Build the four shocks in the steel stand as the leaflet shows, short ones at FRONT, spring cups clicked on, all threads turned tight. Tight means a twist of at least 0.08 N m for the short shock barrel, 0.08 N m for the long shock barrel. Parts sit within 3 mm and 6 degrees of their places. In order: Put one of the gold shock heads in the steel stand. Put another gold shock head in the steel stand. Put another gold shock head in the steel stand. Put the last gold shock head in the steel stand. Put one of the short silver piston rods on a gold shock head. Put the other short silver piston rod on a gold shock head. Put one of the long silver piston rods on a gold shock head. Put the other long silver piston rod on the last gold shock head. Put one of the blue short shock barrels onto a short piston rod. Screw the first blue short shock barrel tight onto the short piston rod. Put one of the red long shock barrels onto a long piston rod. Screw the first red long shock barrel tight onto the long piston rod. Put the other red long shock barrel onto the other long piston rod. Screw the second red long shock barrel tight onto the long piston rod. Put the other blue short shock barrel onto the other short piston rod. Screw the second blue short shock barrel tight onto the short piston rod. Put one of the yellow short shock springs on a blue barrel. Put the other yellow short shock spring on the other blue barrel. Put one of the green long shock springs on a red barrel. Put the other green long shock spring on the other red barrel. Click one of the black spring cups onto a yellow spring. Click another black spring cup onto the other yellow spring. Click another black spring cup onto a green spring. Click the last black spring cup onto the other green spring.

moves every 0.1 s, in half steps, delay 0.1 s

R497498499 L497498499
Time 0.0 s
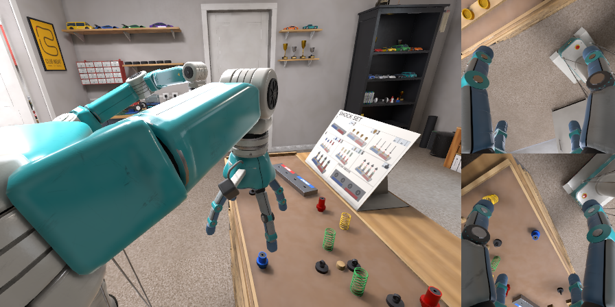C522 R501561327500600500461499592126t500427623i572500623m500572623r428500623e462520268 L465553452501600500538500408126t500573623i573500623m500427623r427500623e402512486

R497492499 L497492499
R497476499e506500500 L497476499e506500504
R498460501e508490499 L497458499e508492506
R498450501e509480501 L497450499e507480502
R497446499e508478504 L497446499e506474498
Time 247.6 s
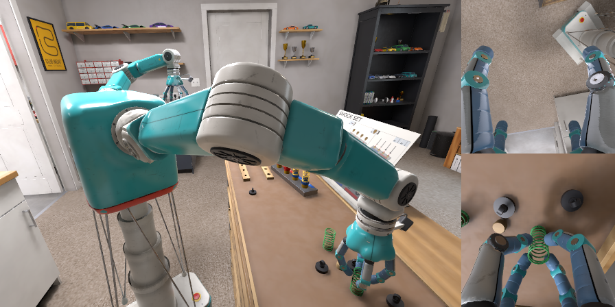C522 R560600327500600500453500411025t500482623i519500623m500520624r481500623e499512309 L425535538500600500560500420126t500573623i573500623m500427623r427500623e357501552

Rt500506497i490500496m500490496r510500496
Rt500510495i484500492m500484492r516500492
Rt500512494i481500490m500481491r518500491
R500482500m500482491
R500454500i483500491m500483492
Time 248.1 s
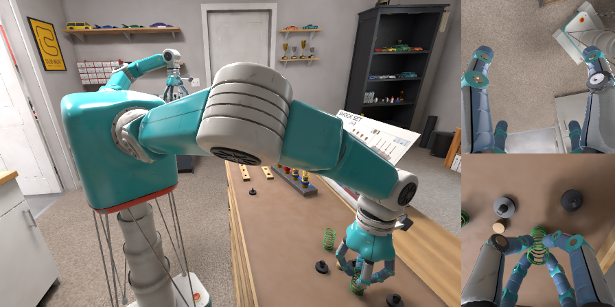C522 R560600327500600500453500411020t500484622i517500622m500517622r483500622e499512309 L425535538500600500560500420126t500573623i573500623m500427623r427500623e357501552

R499436517m500484492r516500492
R498438551t500510495i484500492
R497448581
R498460596i485500492m500485492r515500492
R497468600m500485493
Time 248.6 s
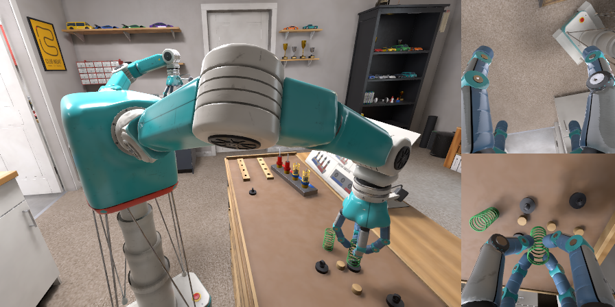C522 R559587337500600500454500411020t500484622i517500622m500517622r483500622e498508309 L425535538500600500560500420126t500573623i573500623m500427623r427500623e357501552

R496472601r515500493
R496474601
R496474602
R496476601
R496476601e549538551
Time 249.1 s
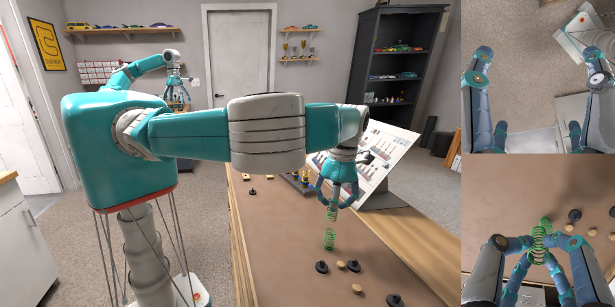C522 R559580364500600499454499411020t500484622i517500622m500517622r483500622e507519314 L425535538500600500560500420126t500573623i573500623m500427623r427500623e357501552

R494476603
R494474603
R496476601
R495476599
R494474601t500509496i486499493m500486493
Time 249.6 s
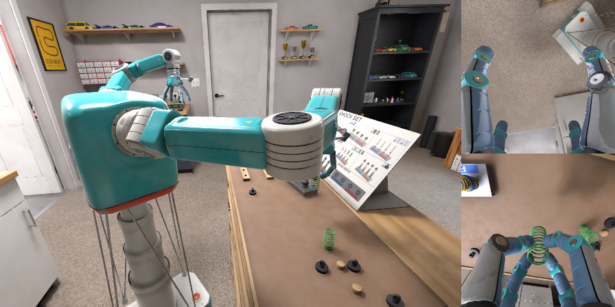C522 R558574392500600499453499411020t500484622i517500622m500517622r483500622e520529331 L425535538500600500560500420126t500573623i573500623m500427623r427500623e357502552

R494474601
R496476601
R496476601e519486589
R496476601r514499493e513476590
R494474601t500508496i487499494m500487494r514499493e508478594
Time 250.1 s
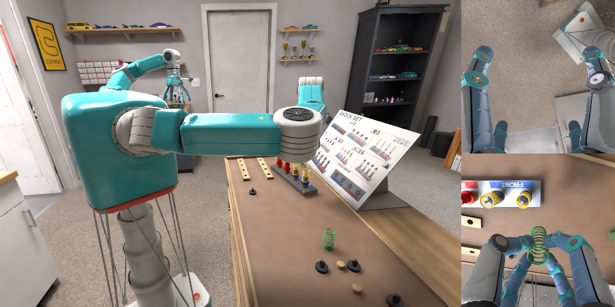C522 R557568419499600499453499411021t500484622i517500622m500517622r483500622e528530356 L425535538500600500560500420126t500573623i573500623m500427623r427500623e357501552

R493476599i487499494r513499493e503476596
R494472601i487499494r513499493e493472599 Le497496499
R495478599501500497500
R494492595
R495518573
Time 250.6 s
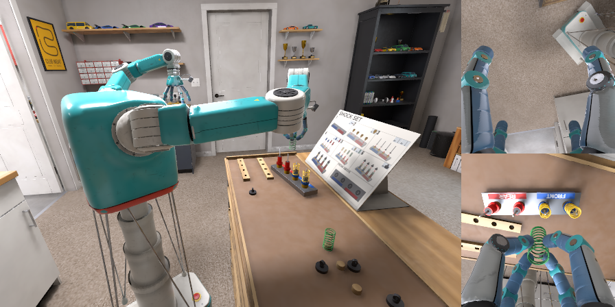C522 R556562447499600500453499412021t500484622i517500622m500517622r483500622e528524383 L425535538500600500560500420126t500573623i573500623m500427623r427500623e357501552

R499560534
R499576504i486499493r514499494
R499562496
R497536499
R497514499
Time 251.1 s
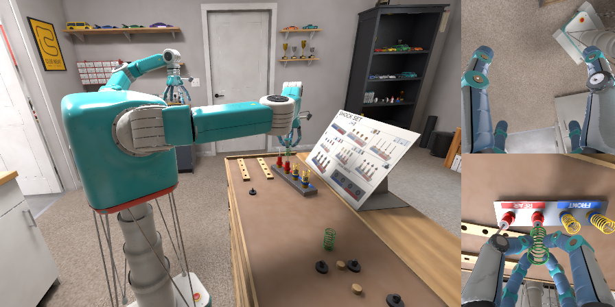C522 R556575457500600500453500412021t500484622i517500622m500517622r483500622e526530392 L425535538500600500560500420126t500573623i573500623m500427623r427500623e357501552

R499500498i487499493r514499493
Ri487499493r513499493
Ri487499494m500488494r513499493
hold
R497496499i487499494m500487494r514499493
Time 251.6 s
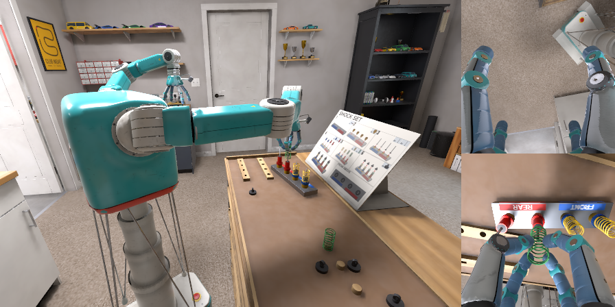C522 R556578457500600500453500412021t500484622i517500622m500517622r483500622e526531391 L425535538500600500560500420126t500573623i573500623m500427623r427500623e357501552

R497494497i486499493r514499493
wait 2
Rt500509496i486499493r514499493
Ri486499493r514499493
Ri486499493r514499493
R498502501i486499493r514499493
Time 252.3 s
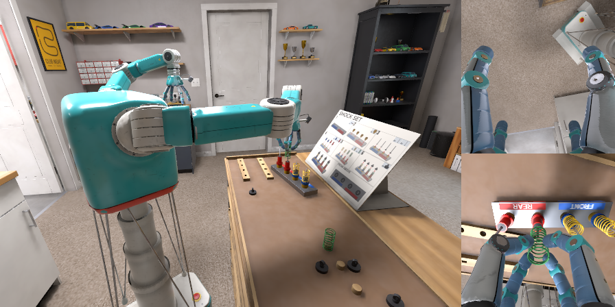C522 R555577457500600500453500412021t500484622i517500622m500518622r483500622e526531391 L425535538500600500560500420126t500573623i573500623m500427623r427500623e357501552

R500506500t500508496i486499493r513499493
R500506500i487499494r513499494
R500506500i487499494r513499494
R500506500i487498494r513498494
R499506498i487498493r513498493
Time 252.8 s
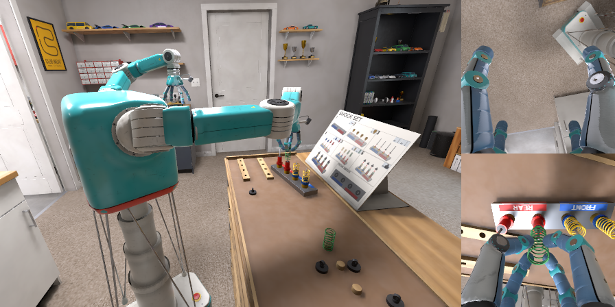C522 R556579457500600500453500412021t500484622i517500622m500517622r483500622e526532392 L425535538500600500560500420126t500573623i573500623m500427623r427500623e357501552

R499506498i487498493r513498493
R499506498i487498494r513498494
R500506500i487498494r514498494
R498508501t500509496i486498493m500486494r514498493
R497508499i486498493r514498493
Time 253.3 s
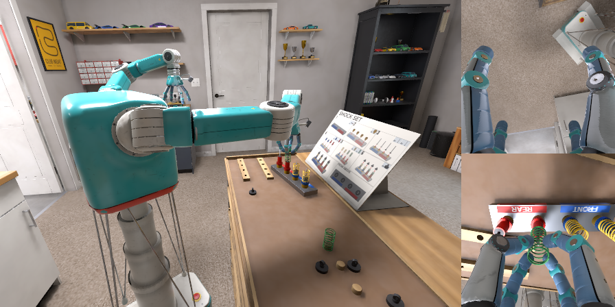C522 R556582457500600500453500412021t500484622i517500622m500517622r483500622e526533392 L425535538500600500560500420126t500573623i573500623m500427623r427500623e357501552

R497506499i486498494r514498493
R499506498t500508496i487498494m500487494r513498493
R497508499i487498494r513498494
R497508499t500507496i488498494m500488494r512498494
R497508499t500507497i488498495m500489495r512498495
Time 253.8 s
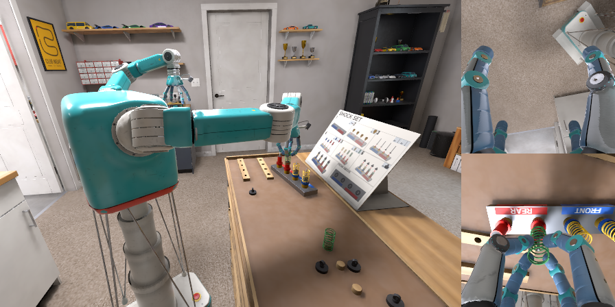C522 R556584457500600500453500412021t500484622i517500622m500518623r483500622e526534392 L425535538500600500560500420126t500573623i573500623m500427623r427500623e357501552

R499508498i488498495r512498495
R500508500t500509496i486498493m500487494r514498493
R498506501i487498493r514498493
R497506499t500507497i488498494m500488495r512498494
R497506499i489498495m500489495r512498494
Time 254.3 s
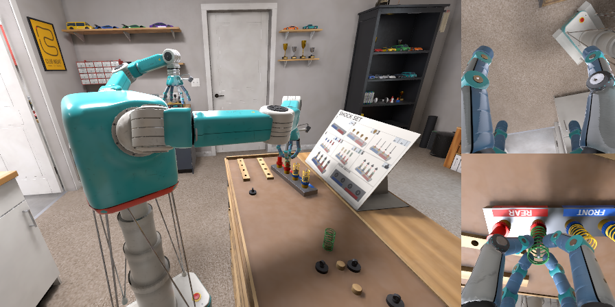C522 R556587457500600500453500412021t500484622i517500622m500517623r483500622e526536392 L425535538500600500560500420126t500573623i573500623m500427623r427500623e357501552

R499506498i489498495r511498495
Ri489498495m500490495r511498495
Rt500506497i490498495r510498495
Ri490498496m500491496r510498495
Ri490498495r510498495
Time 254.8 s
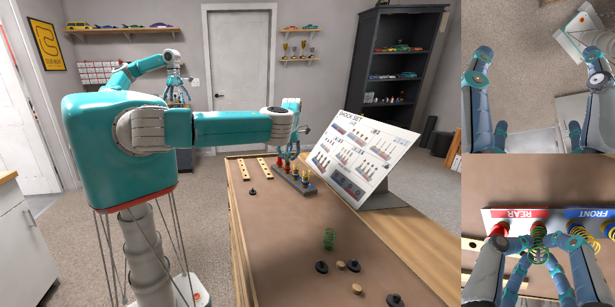C522 R556589457500600500453500412021t500483623i517500622m500518623r483500622e526536392 L425535538500600500560500420126t500573623i573500623m500427623r427500623e357501552

Rt500505498i492498497m500493497r508498497
Rt500502499i497499499m500497499r503499499
R497494499t500499500i501500500m500501500r499500500
R497492499t500498500i502500500m500502500r498500500
R500490500t500497500i503500500m500503500r497500500
R500480500t500496500i504500500m500504500r496500500
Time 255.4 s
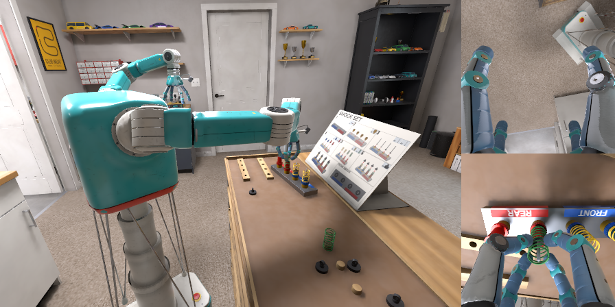C522 R556589457500600500453500412025t500482623i519500623m500519623r481500623e526536391 L425535538500600500560500420126t500573623i573500623m500427623r427500623e357501552

R497468499t500492500i507500500m500507500r493500500
R497450499i507500500r493500500
R499442492
R501456460t500498500
R501478422m500501500
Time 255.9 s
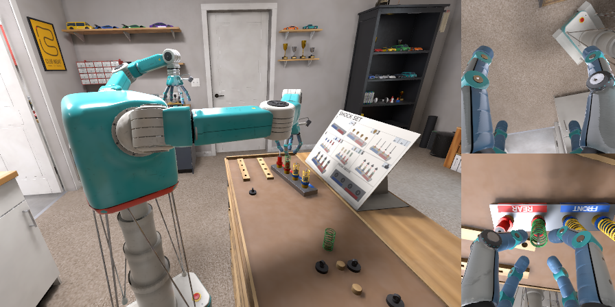C522 R556579457500600500453500412040t500473623i526500623m500526623r474500623e526532391 L425535538500600500560500420126t500573623i573500623m500427623r427500623e357501552

R501496401m500501500
R501506396
R500510399
R499510397
R499510397
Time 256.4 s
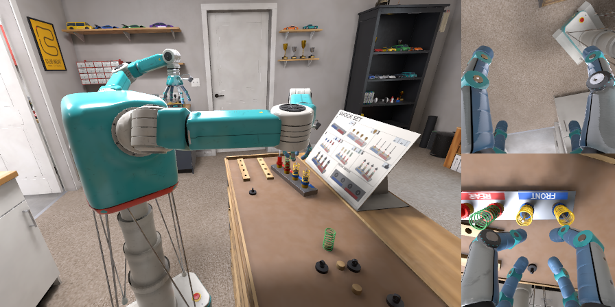C522 R556578432501600500453500412042t500473623i527500623m500527623r473500623e529531365 L425535538500600500560500420126t500573623i573500623m500427623r427500623e357501552

R501512396
R502512398
R502510398
R499510397
R499510397
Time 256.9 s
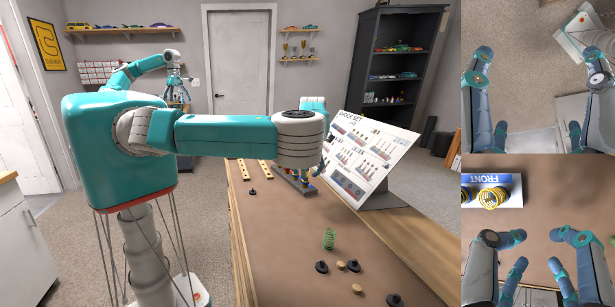C522 R557582404501600500453500412042t500473623i527500623m500528623r473500623e524529340 L425535538500600500560500420126t500573623i573500623m500427623r427500623e357501552

R501512394
R501512396
R502510398501500502500
R501510401
R500510405
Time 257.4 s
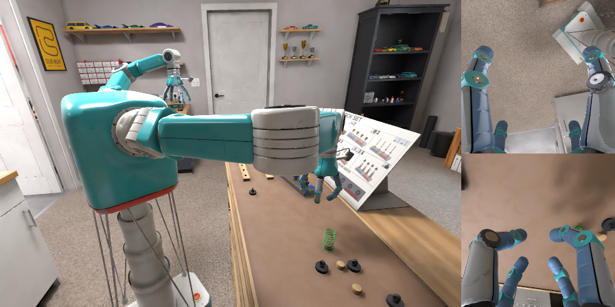C522 R557586377500600500453500412042t500473623i527500623m500528623r473500623e513522320 L425535538500600500560500420126t500573623i573500623m500427623r427500623e357501552

R500512411
R499516435
R499518458
R500512481
hold
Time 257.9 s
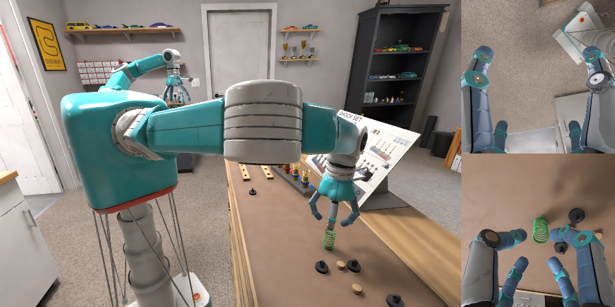C522 R557590357500600500453500411042t500473623i527500623m500528623r473500623e504515312 L425535538500600500560500420126t500573623i573500623m500427623r427500623e357501552

hold
hold
R501518502
R501538502
R501544502
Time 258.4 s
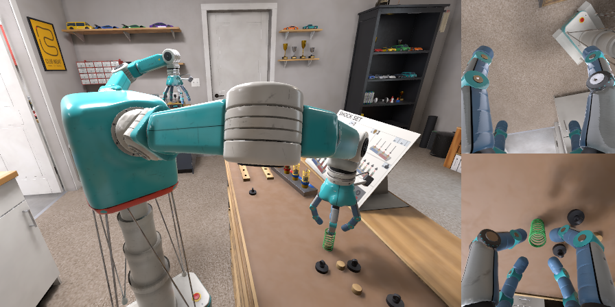C522 R557594357500600500453500412042t500473623i527500623m500528623r473500623e505516313 L425535538500600500560500420126t500573623i573500623m500427623r427500623e357501552

R498536501
R497520499
hold
R500498500
hold
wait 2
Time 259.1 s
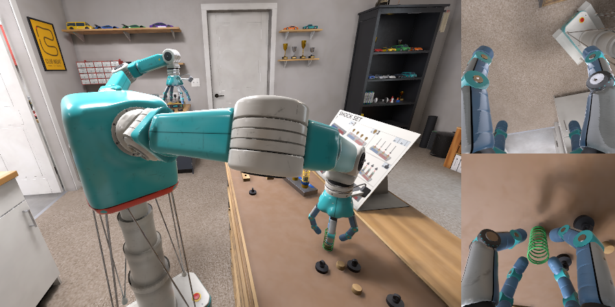C522 R557600357500600500453500412042t500473623i527500623m500528623r473500623e506520313 L425535538500600500560500420126t500573623i573500623m500427623r427500623e357501552

Rt500507500i492500500m500492500r508500500
Rt500501499i497500499m500497499r503500499
Rt500506498i490500497m500490497r509500497
Rt500504500i495500500m500496500r504500500
Rt500502501i498500501r502500501
Rt500502502i498500502m500499502r501500502
